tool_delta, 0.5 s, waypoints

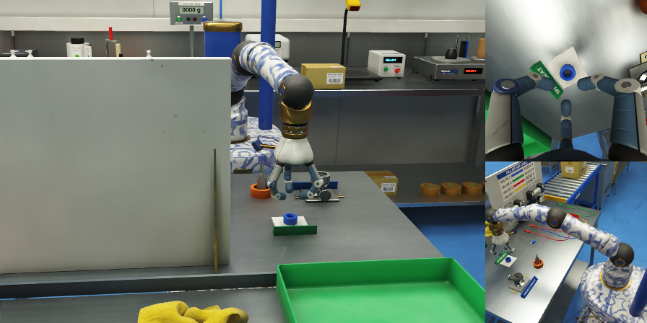R 121 479 1164, 0 100 0, 81 0 59, 38, tips 0 -27 132, 23 14 133, -23 14 133. Base. Camera 1400, 0 32 95, 100 -1 0

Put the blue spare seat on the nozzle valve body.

R499500519500500500500t500499500i500500499m499501500 B500500500
